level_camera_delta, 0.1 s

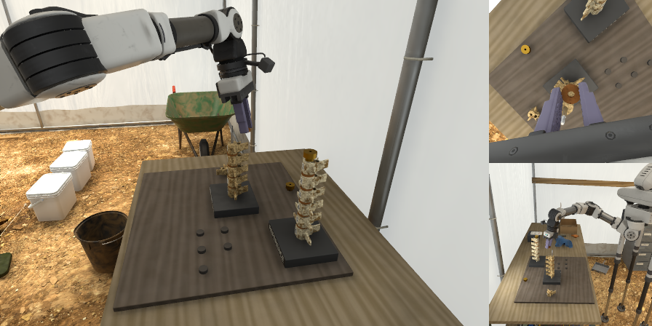R 4 248 697, 21 98 -5, -27 1 -96, 24. Base. Camera 502, 0 45 89, 100 0 0

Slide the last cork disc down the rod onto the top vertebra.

R474487513500483501477 B500500500
